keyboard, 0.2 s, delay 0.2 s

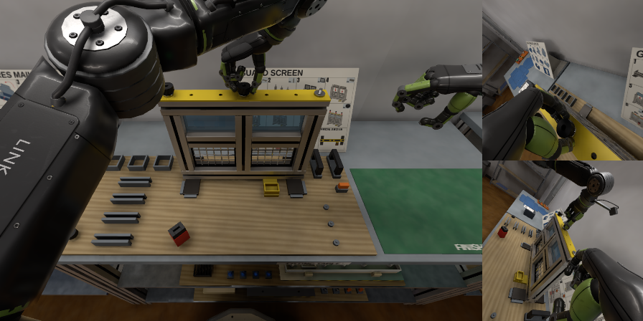R 337 284 362, -32 94 12, -88 -35 32, 25, tips 16 19 106, 17 75 108, 6 44 74, -10 40 66, -22 39 59. L 5 272 468, 0 100 0, 92 0 -40, 27, tips 14 -25 125, 24 -67 126, 6 -67 126, -10 -41 66, -21 -39 60. Base. Head 0 49. Camera 627, 0 75 66, 100 0 0

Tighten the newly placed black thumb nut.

L> x17 thumb 0 -6 -1 index -1 4 0 middle 0 3 0 ring 0 0 -3 little 0 0 -2
